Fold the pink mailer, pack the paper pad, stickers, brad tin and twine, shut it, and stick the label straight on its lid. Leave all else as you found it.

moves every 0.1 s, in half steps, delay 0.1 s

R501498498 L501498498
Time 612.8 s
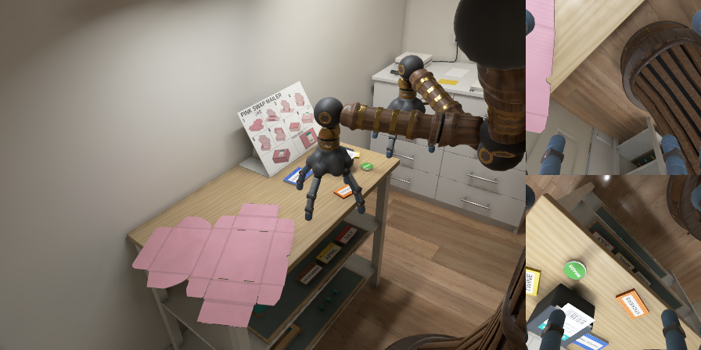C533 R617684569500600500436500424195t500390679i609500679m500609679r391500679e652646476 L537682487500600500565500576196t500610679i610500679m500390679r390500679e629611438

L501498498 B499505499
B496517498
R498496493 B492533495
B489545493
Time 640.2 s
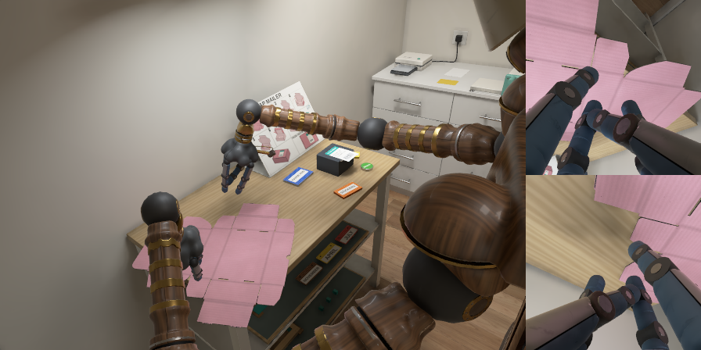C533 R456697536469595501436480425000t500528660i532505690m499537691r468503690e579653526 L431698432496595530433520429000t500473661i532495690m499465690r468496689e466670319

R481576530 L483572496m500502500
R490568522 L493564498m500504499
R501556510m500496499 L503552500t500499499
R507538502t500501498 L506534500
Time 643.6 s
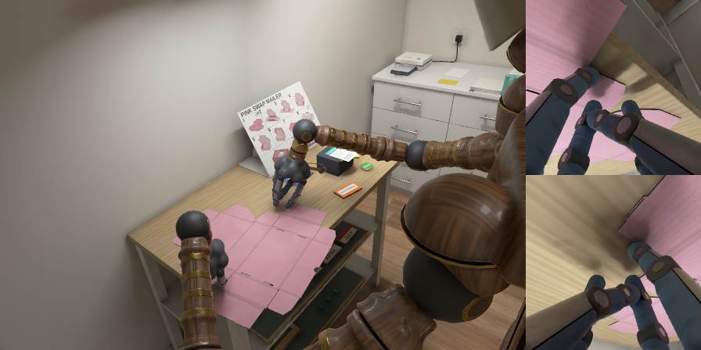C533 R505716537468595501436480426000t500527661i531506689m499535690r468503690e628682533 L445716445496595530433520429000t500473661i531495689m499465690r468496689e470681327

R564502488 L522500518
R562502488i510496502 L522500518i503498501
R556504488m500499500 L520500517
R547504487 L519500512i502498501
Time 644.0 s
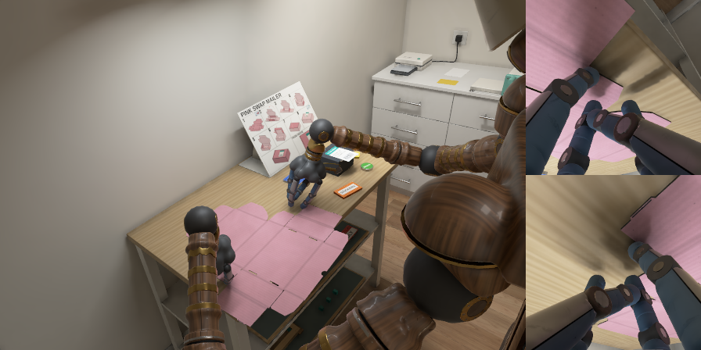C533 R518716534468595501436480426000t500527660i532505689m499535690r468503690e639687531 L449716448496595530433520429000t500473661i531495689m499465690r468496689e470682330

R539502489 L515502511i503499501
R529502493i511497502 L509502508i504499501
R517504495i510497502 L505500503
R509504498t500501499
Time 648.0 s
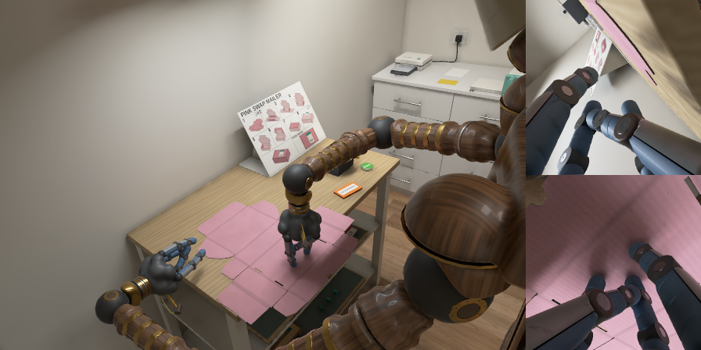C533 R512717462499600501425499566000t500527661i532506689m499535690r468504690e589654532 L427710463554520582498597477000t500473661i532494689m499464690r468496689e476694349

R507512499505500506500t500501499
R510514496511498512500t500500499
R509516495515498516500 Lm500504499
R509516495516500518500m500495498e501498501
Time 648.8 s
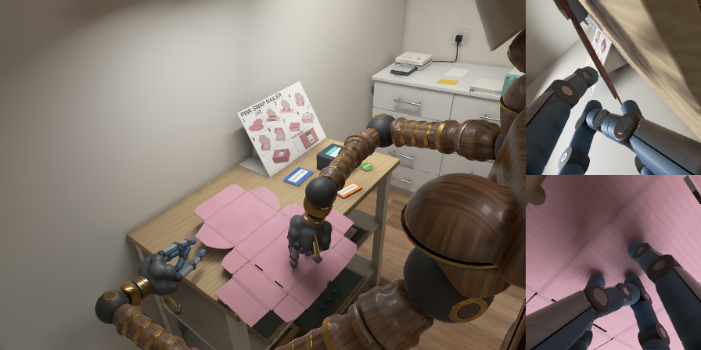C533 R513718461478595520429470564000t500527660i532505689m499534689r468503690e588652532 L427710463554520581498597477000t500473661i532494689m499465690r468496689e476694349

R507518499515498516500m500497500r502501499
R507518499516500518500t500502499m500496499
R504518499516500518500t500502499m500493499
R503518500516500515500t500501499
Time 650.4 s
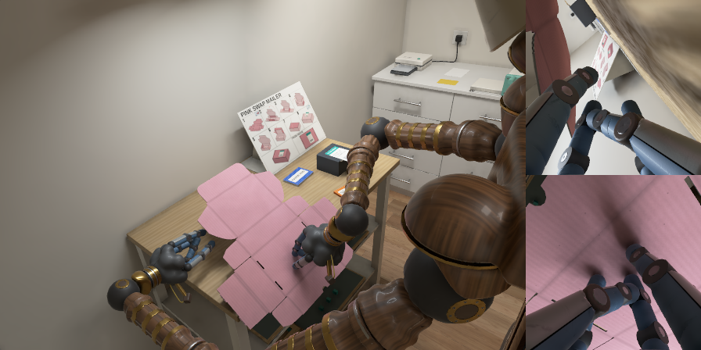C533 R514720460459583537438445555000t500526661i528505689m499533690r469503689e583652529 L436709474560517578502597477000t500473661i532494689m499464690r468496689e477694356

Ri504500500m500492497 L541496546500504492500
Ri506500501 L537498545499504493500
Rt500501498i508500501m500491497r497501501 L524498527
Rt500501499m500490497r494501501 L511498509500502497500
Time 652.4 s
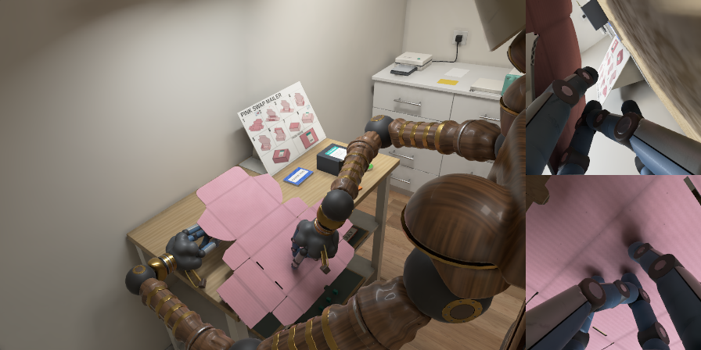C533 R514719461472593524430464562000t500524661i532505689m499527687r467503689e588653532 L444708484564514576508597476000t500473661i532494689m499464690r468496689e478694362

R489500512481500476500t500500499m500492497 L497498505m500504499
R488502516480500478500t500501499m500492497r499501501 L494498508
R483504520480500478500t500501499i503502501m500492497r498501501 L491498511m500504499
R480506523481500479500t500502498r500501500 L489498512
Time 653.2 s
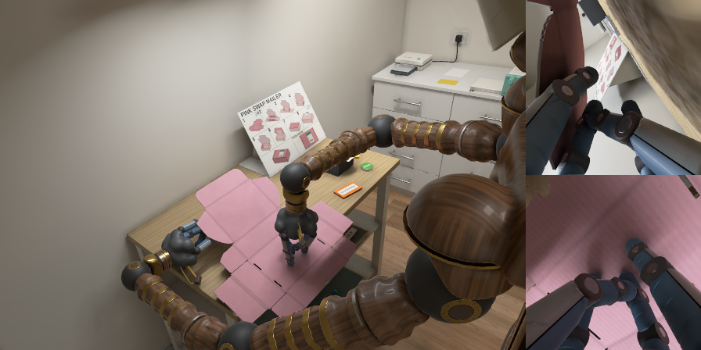C533 R508716466500600499425500566000t500521662i533500690m499523686r467498690e588652532 L439708488564513576508597477000t500474661i532496689m499466690r468496689e474688370

R483528523495500494500t500502497i498508499r500508500 L491498511t500499499m500503499
Rt500502497i496509499m500502501 L495496507499498501500m500501500
Rt500502498i497510499m500503501r499510501 Lm500500499
R500526506t500502498i500510499m500506501r498510501 Li501497501
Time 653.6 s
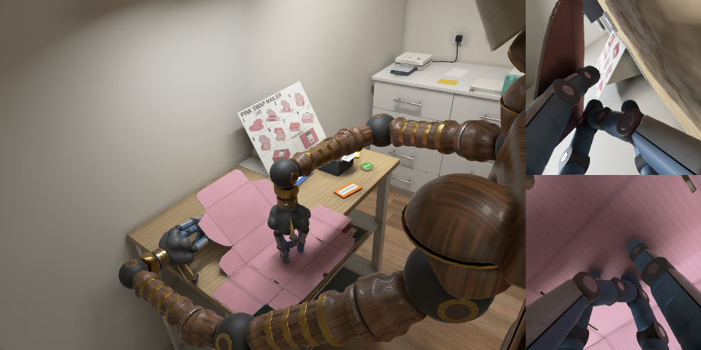C533 R506717468503600497425504566000t500522660i532503690m499527687r470495689e587651532 L437708490564513576507597477000t500474661i531496689m499466690r468496689e474686372

Ri497509498m500506501r497511501
R498526507i498508499m500506501r502512499 L509494498503504497500t500499499m500497501
R497526511t500503499i505507500m500506502r496513500 L522490491510512491500t500499499i497497499m500496501
R494526514t500503500m500506502r496514500 L533476483512516487500i495497498
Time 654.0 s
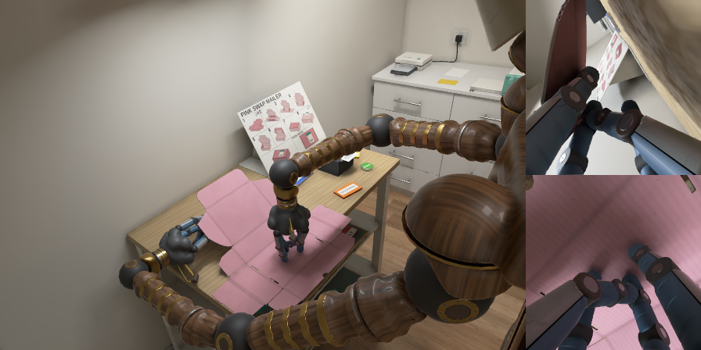C533 R505717468503600497425504566000t500523659i531507690m499530688r470496690e587651532 L439707489567509574509598480000t500473660i529494689m499463690r468496689e474686374

R494526514t500504500i506506500m500504502r497515500 L542458475506518486500t500497498i504498500m500504500
R492526512t500503499i505505500r495516501 L551446467501520486500i509499501e503508476
R492526512t500502499m500505502r494517501 L557448459494520487500i507499502m500502500
R492526512i504505501m500505502r493518500 L546464464493514490500t500499499i508499502m500504499
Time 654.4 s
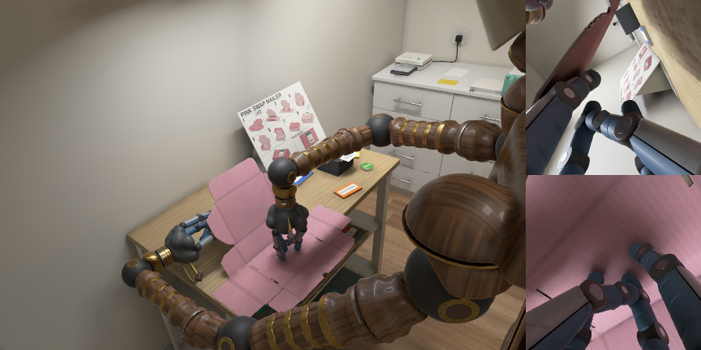C533 R504717469503600497425504566000t500525660i532507689m499528688r471500689e587651532 L450697481577501564516596479000t500472660i530494689m499463691r468496689e475689368

Ri505504501r493518500 L522484483t500499500i507499501
Rt500501498m500506502 L506498497499502499500
Ri502504501m500506502r492509500 Li506500501m500502499
Rt500500498m500507502 Lt500499498i504500501
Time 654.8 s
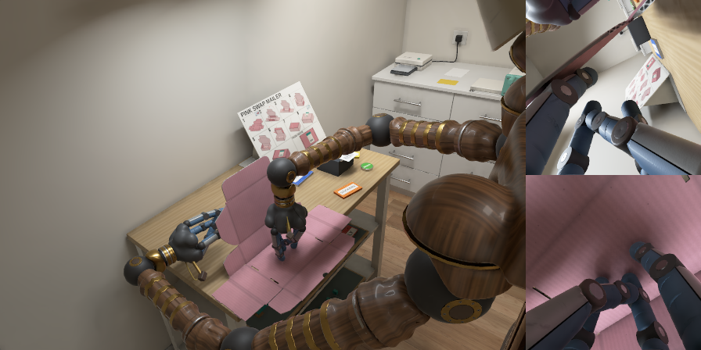C533 R503717470502600497425503566000t500524660i533506689m499529688r470510689e587651532 L453695479578500562518596477000t500471660i533493689m499464690r468496689e476691367

R503526503507500505500t500501498m500508502r492508501 L512498492t500500499i503501501
R510528499516500515500i503503500m500509502r495507500 L528494477t500500499m500506499
R513528496523500523500i502503500m500508502r496506501 L542496465t500501501i502502501m500507499
R514530495525502525500t500501500m500503500r495503501 L545502463t500502503m500506499
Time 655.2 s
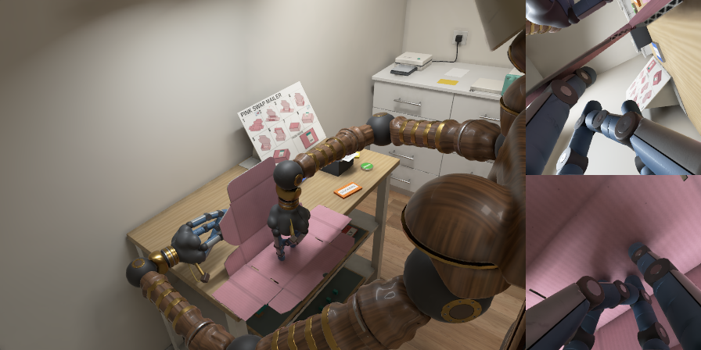C533 R504717469491599506426489566000t500525659i531507689m499537690r467515689e589651533 L458694475578500562518596477000t500472660i534493690m499465690r468496689e480697361

R511530498527502524500t500502500i504502501m500499499r496500501e500500500 L543512467499502501500t500502502m500502500
R510530499528502523500t500502500i505501501m500497499r496497501e492496497 L540520470497502503500t500500499i501503500
R511530501528502523500t500502500i506500501m500497500r496495501e486502491 L535528476495502507500t500498498i502503500
R510530502530504521500t500502499m500497500r498494501e480506486 L531536483495502510500t500499499i502503500e515516478
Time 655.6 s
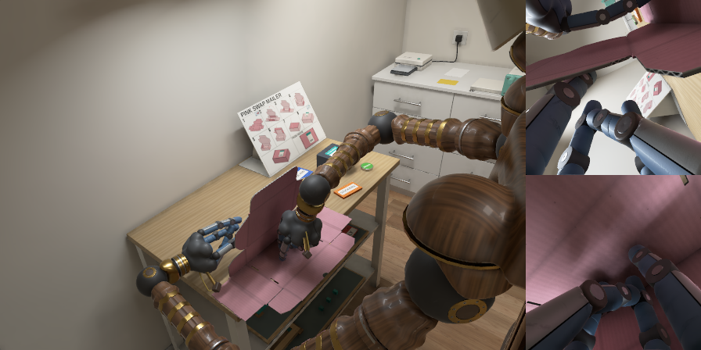C533 R505718467469592524432461562000t500527659i530510689m499536690r465516689e590650534 L466698468579504562515595475000t500473660i533494690m499464690r468496689e486704353

R508528500530504521500t500502499i507497501m500499500r498492501e473506481 L526540493494502514500i502503500m500503499e508508485
R507526499528504523500i505496501r498490502e471508480 L521540500492504515500t500501501e502502493
R507524499524504521500t500502499r498489502e473512479 L517534504488504516500i500503500e495494497
R507522499522502518500i503495501r497488502e474514477 L514528506485502516500i499503500m500501500
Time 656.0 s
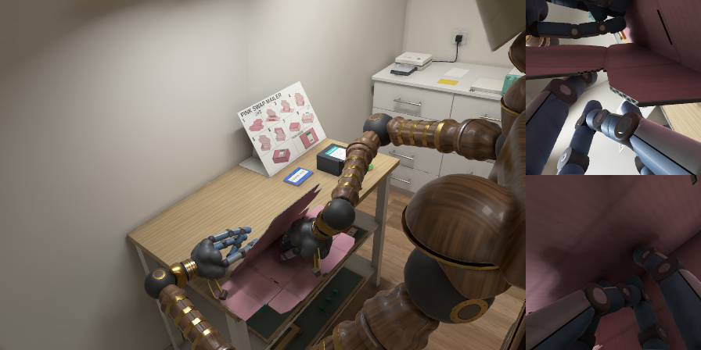C533 R506720467454578542444438554000t500528659i533514689m499536690r468515689e584651530 L471707467579516559505595468000t500473661i533494689m499465690r468496689e487705351

R507520499520500517500i504493502r496486502e477512480 L512524508483502518500t500499499m500501500
R507520499519500518500i504491502r495484502e477510480 L515524508483502517500i499504500
R507518499517502517500i502490502r495483502 L519522507485500519500
R509518498517502517500i503489502r495482502 L527520503485500519500t500501501
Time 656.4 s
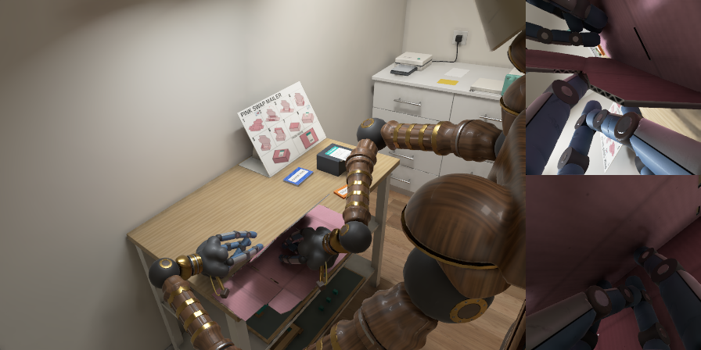C533 R507721467443563553454422543000t500528659i532513689m499536690r469514689e578653525 L473713469577532556493590457000t500473660i530494689m499464690r468496689e486704350

R507516499513502512500i503488501r495481501 L523512501489500515500
Rt500502499i505487502m500498500r496480501 L514506501
R506512500500500497500i506486502r496479501 L507502502498500504500t500499499i504507502m500503500
Ri503485501r495478501 Li505508502
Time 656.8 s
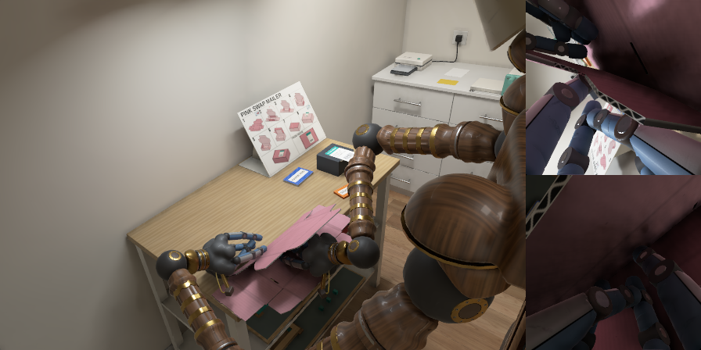C533 R507722467439554557460416537000t500529659i532512690m499537690r468512689e576654523 L476715469574540554487587452000t500473661i526491687m499464690r468496689e486704349

Rt500501499i501484500r495477501 Li507509503m500504499
Ri501484500r495476501 L506502500t500499500i510509503m500504499
Rt500501499i503483501r495475501 Li510510503m500503499
Ri503482501m500496499r496474501 Li513511503m500504499
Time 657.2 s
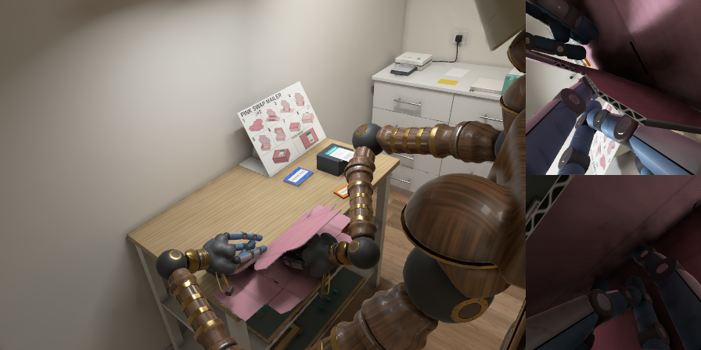C533 R507721467439554557461416537000t500529659i533511689m499537691r468511689e575654523 L476715469574541554487587452000t500473661i525491688m499464690r468496689e486704349

Ri503481501r496473500 Lt500497497i515512503m500504499
Ri502480501r496472500 Lt500498498i516512503
Rt500501499i502479500m500498500r495471500 Lt500498498i516513503m500503499
Ri502478500r496470500 Li517513503
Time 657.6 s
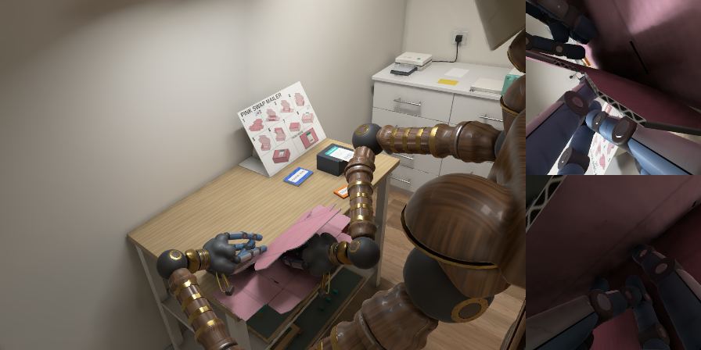C533 R507721467438554558461416537000t500529659i533510690m499537690r468509689e575654522 L476715469574540554488587452000t500472660i525492688m499464690r468496689e486704349

Ri502477500m500497500r496469500 Li518513503m500502499
Ri501477500m500494499r496468499 Li519514503
R506516500491500490500t500500499m500493498r495468499 L496496498506502495500i520514502
R504514502484500482500i501477499m500495499r495467499 L480486496515502484500i521514502m500499501
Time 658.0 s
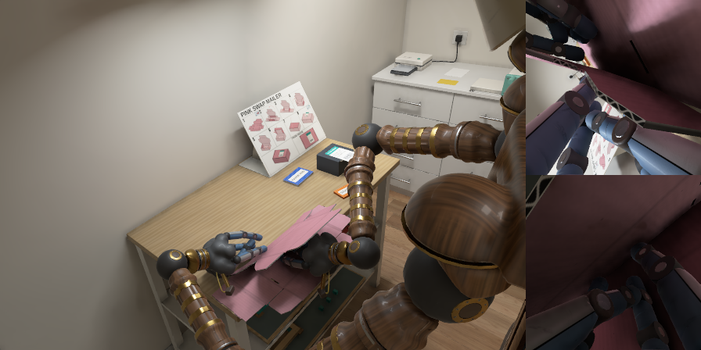C533 R507720467439554557460416537000t500528660i533508690m499537691r468508689e576654523 L475714469574538555489588454000t500472660i527494689m499464690r468496689e486704349

R503512503479500476500t500500499i501477499m500495499r495466498e530496524 L475474493521500476500m500498501
R503512503476500476500t500497502i500476499m500495499r495465498e531492526 L481464490524500476500m500499500
R503514503474500475500t500496503i499476499m500495499r495465498e534496526 L482454492524498476500i512507501m500504499
R503516503475498472500t500503498i498477499m500497499r496465498e534496526 L476442497521496476500i507503500
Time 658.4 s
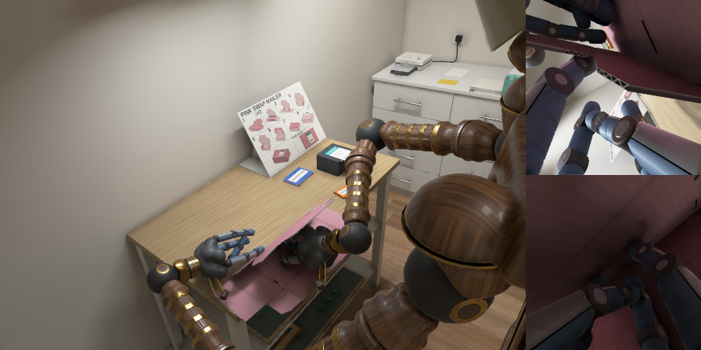C533 R506719468447568550451427547000t500525661i533506689m499534690r467506689e580651527 L470706467579515560506595468000t500471660i544506690m499462690r468496689e488705351

R501516504473498470500t500503498m500499499r496465498e534500523 L464440511515496478500i504500501m500502500
R501518504471500470500t500504496i499477499r496465498e533506519 L450446531511498485500m500502500
R501520504471500470500t500502498m500499500r496465497e530506519 L436460533506500492500i498496501
R504520504472500472500m500499500e526508514 L423478516i496496500m500504499
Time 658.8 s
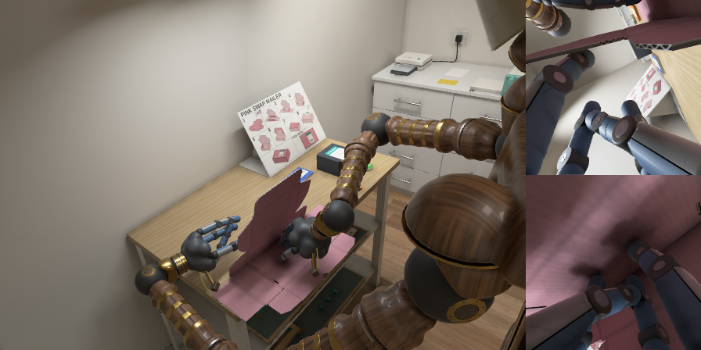C533 R505718469460583538440444557000t500528659i532504690m499536690r468504690e585649531 L459695472579501561517596477000t500472660i548506691m499462691r468496689e481698358

R504522504472500472500m500499500r496465497e523510511 L419490484i494490500
R503524503473498470500m500499500 L429496454501498499500i492491499
R504524502473498470500i498481499r498467497 L439498434i491493499
R506526500472500472500r497469497 L440498427i490498498m500502500e471462488
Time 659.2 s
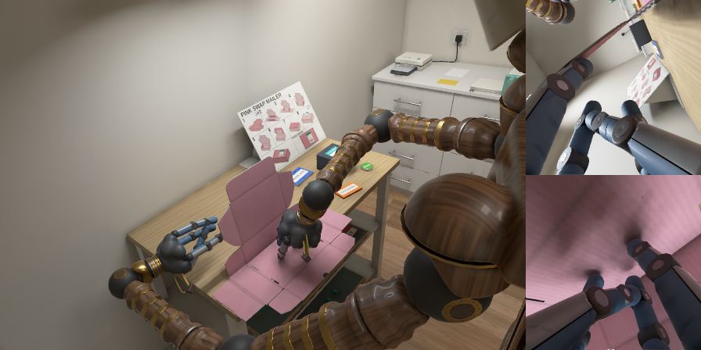C533 R503717470475594524431465564000t500528660i532500690m499537690r468498689e587648533 L443694464579499562519596478000t500472660i539495691m499464690r468496689e474689360

R507522499475500475500i498484499m500497500 L457496440495498510500e475468475
R509514498483500483500t500502498i500485499r496473497 L487496458487496522500
R511504498489500491500i502488499m500496499r497480498 L507492469484494530500i498500500m500504499
R514494498492500494500i501493499m500496499r497489499 L513490472484492533500m500505499
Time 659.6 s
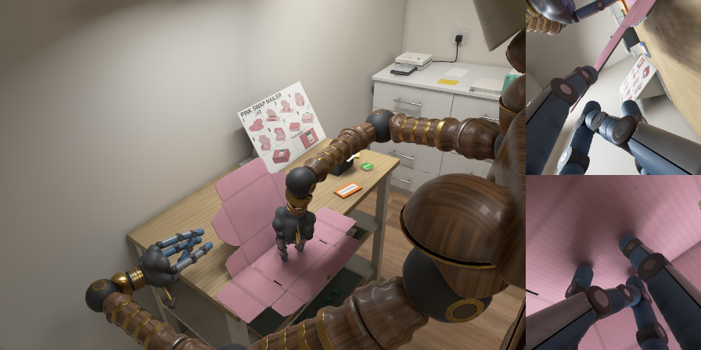C533 R504716470486598513428481567000t500528660i530488689m499538691r469474687e588648533 L438694453576514564506596471000t500472660i533495689m499463691r468496689e472687350

R510484499493500495500i502499500m500497499r496501502 L513488472485492535500
R506476500495500494500i501510501m500496499r499517503 L513490472484494533500
R506474500496500496500i501514501r501525503e496484501 L513490472484494533500e501494450
R506476500496500496500i500513501m500497499r503522501 L516492473484492533500e501494450
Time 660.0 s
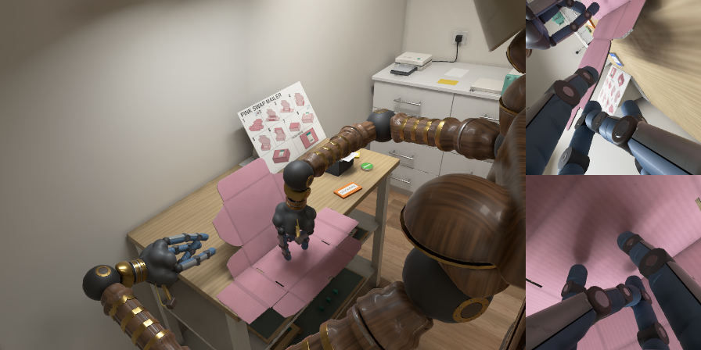C533 R506712469490599509428487568000t500528660i532494689m499536690r466486689e589647534 L439693447565540565484590460000t500472660i532495690m499463690r468496689e473688338

R507476502496500496500i500512500r502513500 L516490473484492533500
R507476502496500496500m500498500r501509500 L517490474484494533500
R504482502496500496500m500499500r500506500 L514492482489494526500
R503490500
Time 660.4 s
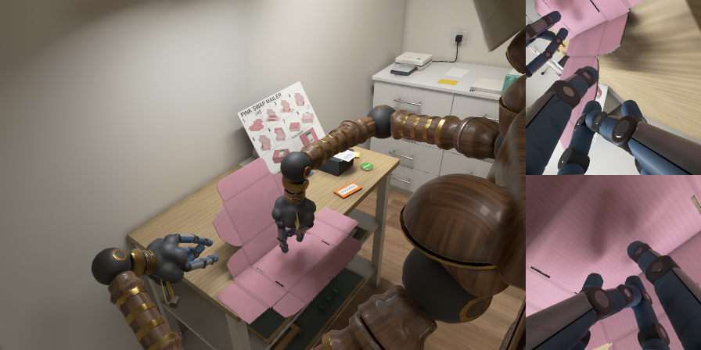C533 R507707469494600506427491568000t500528659i532505689m499537691r468502690e589645534 L442692442549561563467579449000t500472660i532495690m499463690r468496689e475688328

Rm500497499
L503500500
Rm500498500 Lt500499499m500503499
R503500500
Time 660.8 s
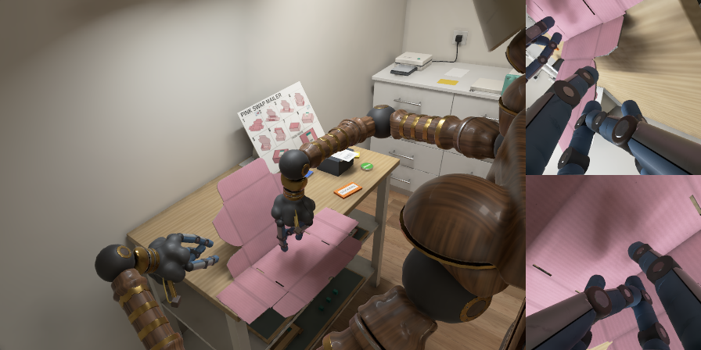C533 R506707469494600506427492568000t500528659i532505689m499537690r468503689e588645534 L442692442549561562467579449000t500472660i532495690m499464690r468496689e475688328

Rm500499500
R501502501m500496499 L504498499m500501500
Rm500495499
Rm500496499
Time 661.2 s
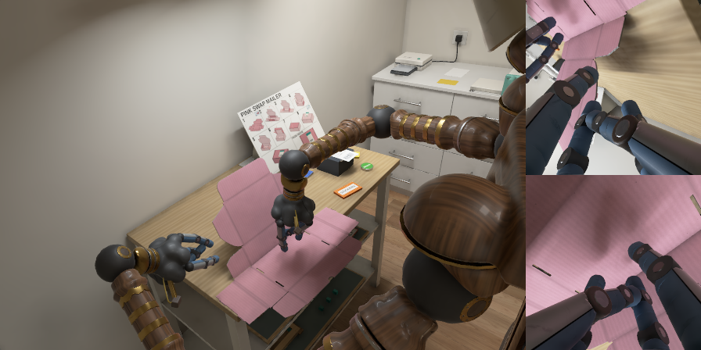C533 R506708469494600506427492568000t500528659i532505689m499536690r468503689e588645534 L442692442549561562467579449000t500472660i532495690m499463691r468496689e475688328

Rm500497499
hold
Rm500498500 Lm500503499
Rm500499500 Lt500503502i496501496m500506496r503501496
L503498500499500501500t500510508i494503482m501509482r506502482
Rm500497499 Lt500523516i498504460m501508460r501503460
Lt500519513i504504450m501496449r496503450
